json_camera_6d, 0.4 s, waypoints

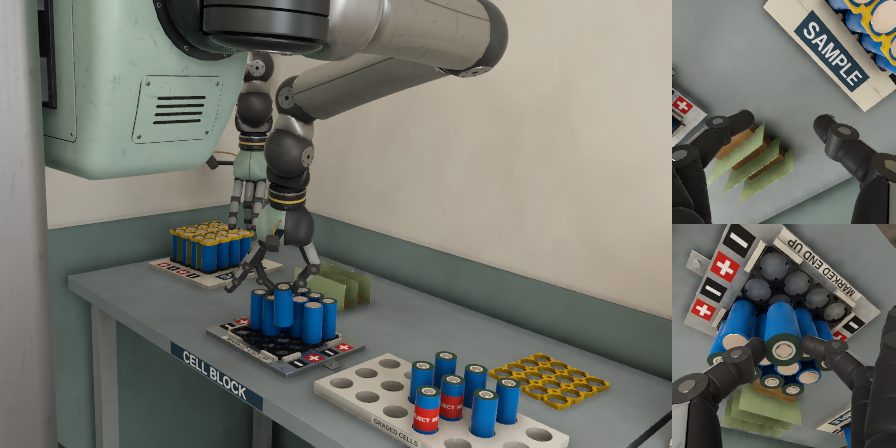R -88 101 1162, -7 91 41, -99 -10 6, 25, tips 0 -22 144, 23 85 143, 0 20 146, -23 84 143. L -176 -11 1459, -5 97 25, 3 -24 97, 46, tips 0 33 144, 23 -103 129, 0 -31 146, -23 -102 129. Base. Camera 511, 5 -97 -25
{"right": {"position": [-0.088, 0.101, 1.162], "rotation": [-0.098, 0.405, -0.909, -0.993, -0.103, 0.061], "gripper": 0.025, "thumb": [0.000, -0.022, 0.144], "index": [0.023, 0.085, 0.143], "middle": [0.000, 0.020, 0.146], "ring": [-0.023, 0.084, 0.143]}, "left": {"position": [-0.176, -0.011, 1.459], "rotation": [-0.998, -0.056, 0.017, 0.030, -0.244, 0.969], "gripper": 0.046, "thumb": [0.000, 0.033, 0.144], "index": [0.023, -0.103, 0.129], "middle": [0.000, -0.031, 0.146], "ring": [-0.023, -0.102, 0.129]}, "base": [0.000, 0.000, 0.000]}

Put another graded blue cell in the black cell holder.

{"right": {"position": [-0.088, 0.121, 1.170], "rotation": [-0.097, 0.409, -0.907, -0.993, -0.104, 0.059], "gripper": 0.010, "thumb": [0.000, 0.003, 0.133], "index": [0.023, 0.089, 0.140], "middle": [0.000, -0.016, 0.127], "ring": [-0.023, 0.089, 0.140]}, "left": {"position": [-0.176, -0.011, 1.458], "rotation": [-0.998, -0.057, 0.017, 0.030, -0.245, 0.969], "gripper": 0.047, "thumb": [0.000, 0.033, 0.144], "index": [0.023, -0.103, 0.129], "middle": [0.000, -0.031, 0.146], "ring": [-0.023, -0.102, 0.129]}, "base": [0.000, 0.000, 0.000]}
